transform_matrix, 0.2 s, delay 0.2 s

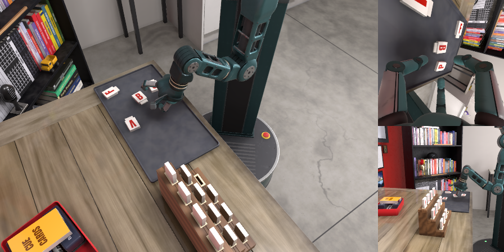R 206 -320 825, -42 -62 -66, -70 -24 67, 62, tips 0 -40 153, 34 20 153, -34 20 153. Base. Camera 920 -97 1587, -60 -9 -79, -13 99 -1
matrix: 0.573 -0.704 -0.421 0.206 -0.749 -0.240 -0.618 -0.320 0.334 0.669 -0.664 0.825; gripper: 0.062; thumb: 0.000 -0.040 0.153; index: 0.034 0.020 0.153; middle: -0.034 0.020 0.153
base: 0.000 0.000 0.000

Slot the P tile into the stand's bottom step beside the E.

matrix: -0.133 -0.918 -0.374 0.134 -0.925 0.251 -0.286 -0.344 0.357 0.308 -0.882 0.816
